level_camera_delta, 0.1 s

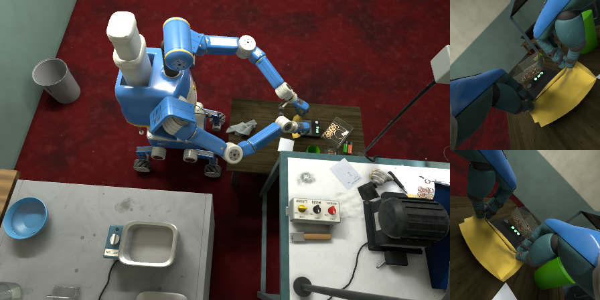R 482 1515 748, 23 97 4, 97 -24 10, 0, tips 15 37 125, 22 49 125, 4 46 125. L 491 1516 868, 22 97 -8, -94 24 25, 0, tips 15 -38 125, 22 -51 126, 4 -48 126. Base. Camera 1981, 2 92 39, 100 -2 0

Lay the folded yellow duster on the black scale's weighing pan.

R521509498501500497500t501513496i499492497m500498498 L521509499500500497500t501485495i499510497m501504499 B500500500
